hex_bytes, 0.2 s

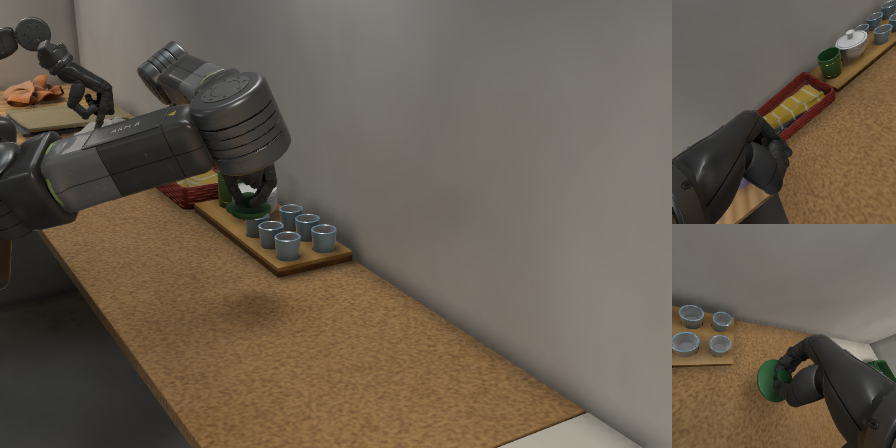R -136 431 1257, 0 100 1, 100 0 -6, 8, tips 15 34 124, 23 58 125, 6 56 125, -10 43 56, -22 42 51. L -505 449 1773, 4 99 -10, -94 0 -34, 0, tips 21 -44 81, 17 -48 125, 6 -43 74, -10 -40 66, -22 -39 60. Base. Camera 602, 0 35 94, 100 0 0

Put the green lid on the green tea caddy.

9BA7827E78098117A7FFF8008008008008008008008008008008008008008008007FD802801800800800FFF800800800800800800800800800800800800800800800800800800
